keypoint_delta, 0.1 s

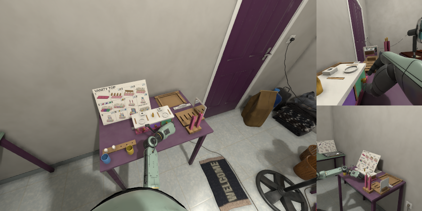R 74 747 578, 7 63 78, 92 -34 19, 17, tips 19 31 148, 20 81 150, 8 52 85, -13 49 78. Base. Head -23 43. Camera 805, 0 69 72, 100 0 0

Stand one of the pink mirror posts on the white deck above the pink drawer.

R515485493488511490494506498t500500500i499501500m500500502r500499501 E500500
